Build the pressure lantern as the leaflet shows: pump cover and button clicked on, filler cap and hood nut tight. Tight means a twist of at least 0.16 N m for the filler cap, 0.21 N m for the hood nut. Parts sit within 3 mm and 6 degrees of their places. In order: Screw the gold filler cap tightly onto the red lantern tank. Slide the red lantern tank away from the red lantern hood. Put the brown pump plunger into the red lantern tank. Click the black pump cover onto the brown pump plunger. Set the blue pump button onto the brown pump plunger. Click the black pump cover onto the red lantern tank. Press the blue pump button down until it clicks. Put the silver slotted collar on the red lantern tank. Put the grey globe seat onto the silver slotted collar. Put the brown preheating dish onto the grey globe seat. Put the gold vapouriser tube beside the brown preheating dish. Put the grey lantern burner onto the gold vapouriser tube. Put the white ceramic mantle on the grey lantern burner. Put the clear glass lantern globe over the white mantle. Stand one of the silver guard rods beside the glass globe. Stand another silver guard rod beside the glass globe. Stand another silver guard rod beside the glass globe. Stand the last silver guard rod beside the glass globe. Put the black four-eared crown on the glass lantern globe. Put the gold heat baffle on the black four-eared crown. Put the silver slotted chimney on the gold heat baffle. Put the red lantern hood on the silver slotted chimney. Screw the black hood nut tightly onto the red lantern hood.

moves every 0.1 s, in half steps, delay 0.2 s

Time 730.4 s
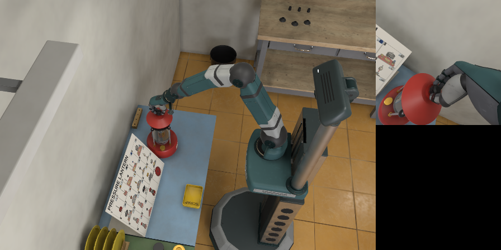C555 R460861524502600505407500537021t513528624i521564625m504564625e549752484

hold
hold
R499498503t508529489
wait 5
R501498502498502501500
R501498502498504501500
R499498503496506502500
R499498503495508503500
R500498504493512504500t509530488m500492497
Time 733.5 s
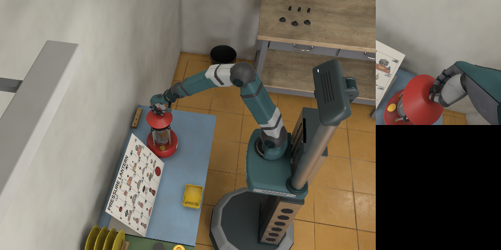C555 R460861524497600495414500551021t514528624i520564625m504564624e549752485

R500498504493510504500
R499496503495508503500
R501496502
R501498502499504503500
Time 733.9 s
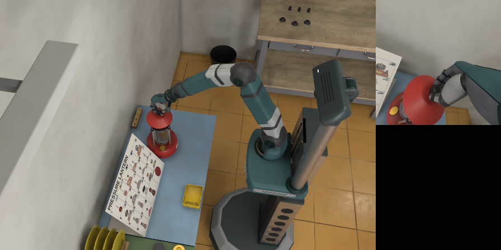C555 R460861524494599491418500557021t515528624i520564625m504563624e549752485

hold
hold
hold
hold
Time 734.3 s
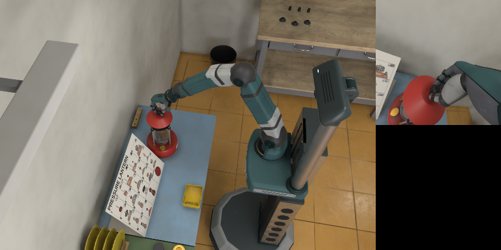C555 R460861524493599491419500558021t515528624i520564625m503564624e549752485

hold
R499496503t506516496i500490497m500496499
R499494503t499500500i500499500m500499500
Rt500498500i500502500m500502500
R500494500t500497500i499504500m500504500
Rt501491499i500511500m500511500
R502498499t502491499
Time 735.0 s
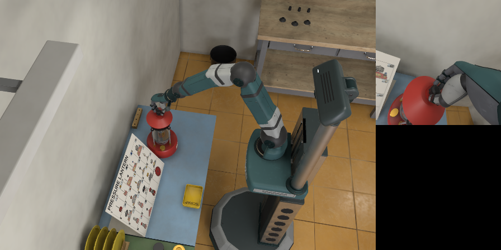C555 R460860524493599491419500559025t514525624i521565625m503564624e550752485

R501500502t501494500i501506500m501507501
Rt501499500
hold
hold
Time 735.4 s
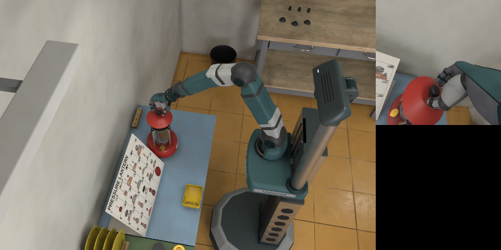C555 R460860524492599490419500559043t515517624i521575625m504575625e550752485

hold
hold
R501500497
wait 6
R500500500501498497500
R500502500503494496500
